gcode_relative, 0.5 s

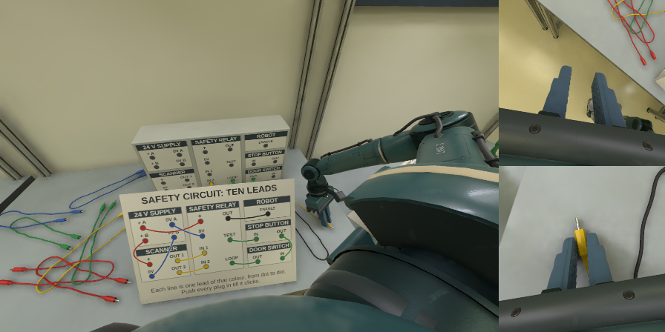R 230 -494 15, -48 -5 -88, -12 99 1, 13. L 337 418 374, 44 0 -90, 0 -100 0, 25. Base. Head -37 40. Camera 97 -51 587, 61 -46 -64, -60 -80 0

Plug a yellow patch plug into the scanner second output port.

T1 G91 G1 X-0.2 Y-0.8 Z4.1 A-0.1 B0.4 C0.0 S0.0
